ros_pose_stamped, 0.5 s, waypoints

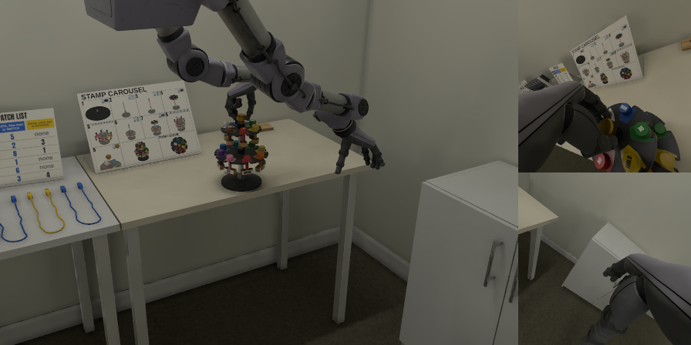R 604 17 991, 0 0 -100, 100 0 0, 96, tips 15 -12 123, 26 105 124, 5 106 125, -16 106 122, -40 102 103. L 450 433 1049, 0 0 -100, 61 -80 0, 26, tips 16 -25 124, 22 -66 125, 5 -65 126, -12 -41 58, -27 -38 53. Base. Camera -342 -1100 1608, 45 80 -41, 87 -49 1
right_pose: {position: {x: 0.6040, y: 0.0167, z: 0.9908}, orientation: {x: -0.707, y: -0.707, z: 0.000, w: 0.000}}
right_gripper: {position: 0.0960}
right_thumb: {thumb_x: 0.0150, thumb_y: -0.0121, thumb_z: 0.1231}
right_index: {index_x: 0.0259, index_y: 0.1054, index_z: 0.1244}
right_middle: {middle_x: 0.0050, middle_y: 0.1063, middle_z: 0.1253}
right_ring: {ring_x: -0.0161, ring_y: 0.1062, ring_z: 0.1217}
right_little: {little_x: -0.0397, little_y: 0.1020, little_z: 0.1032}
left_pose: {position: {x: 0.4496, y: 0.4330, z: 1.0486}, orientation: {x: -0.947, y: -0.320, z: 0.002, w: 0.001}}
left_gripper: {position: 0.0255}
left_thumb: {thumb_x: 0.0158, thumb_y: -0.0251, thumb_z: 0.1245}
left_index: {index_x: 0.0222, index_y: -0.0661, index_z: 0.1252}
left_middle: {middle_x: 0.0050, middle_y: -0.0652, middle_z: 0.1259}
left_ring: {ring_x: -0.0116, ring_y: -0.0414, ring_z: 0.0576}
left_little: {little_x: -0.0273, little_y: -0.0383, little_z: 0.0530}
base: {forward: 0.0000, left: 0.0000, turn_left: 0.000}

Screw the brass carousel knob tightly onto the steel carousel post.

right_pose: {position: {x: 0.6037, y: 0.0161, z: 0.9907}, orientation: {x: -0.707, y: -0.707, z: 0.000, w: 0.000}}
left_pose: {position: {x: 0.4494, y: 0.4333, z: 1.0484}, orientation: {x: -0.982, y: 0.191, z: 0.002, w: -0.001}}
left_gripper: {position: 0.0106}
left_thumb: {thumb_x: 0.0153, thumb_y: -0.0366, thumb_z: 0.1220}
left_index: {index_x: 0.0222, index_y: -0.0618, index_z: 0.1243}
left_middle: {middle_x: 0.0050, middle_y: -0.0572, middle_z: 0.1229}
left_ring: {ring_x: -0.0116, ring_y: -0.0423, ring_z: 0.0559}
left_little: {little_x: -0.0275, little_y: -0.0399, little_z: 0.0509}
base: {forward: 0.0002, left: 0.0002, turn_left: 0.000}
